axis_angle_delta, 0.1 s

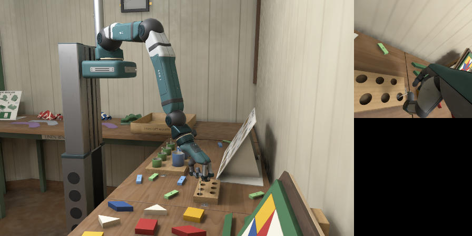R 512 -396 75, 0 0 -100, 73 -68 0, 9, tips 18 29 106, 18 64 107, 7 43 74. Base. Camera 534 -1296 456, -11 98 -17, 99 11 0

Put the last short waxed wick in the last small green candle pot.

position: -0.1 0.0 -1.6; rotation: -0.58 -0.80 0.14 0.1; gripper: 0.1; thumb: 0.0 0.7 -0.3; index: 0.1 -0.6 -0.3; middle: 0.0 0.0 0.0
base: 0.0 0.0 0.0
